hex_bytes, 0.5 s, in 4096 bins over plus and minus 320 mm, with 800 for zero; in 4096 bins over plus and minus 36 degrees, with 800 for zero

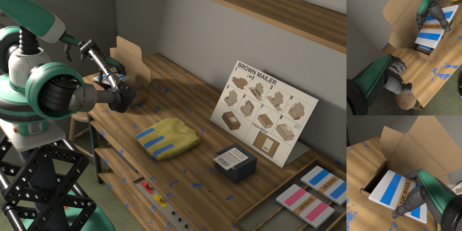R -305 934 1652, -1 100 1, 74 0 67, 96, tips 15 -16 122, 21 109 123, 4 108 125, -13 108 121, -28 101 104. L -493 901 1781, 0 100 -2, -95 -1 -30, 45, tips 15 -17 125, 21 -77 125, 4 -77 125, -13 -78 122, -27 -80 109. Base. Camera 1060, 0 58 82, 100 0 0

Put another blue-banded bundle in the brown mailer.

7F18E28803BB8007B8053800800800800800800800800800800800800800800800800800800800800800879800800800800800800800800800800800800800800800800800800
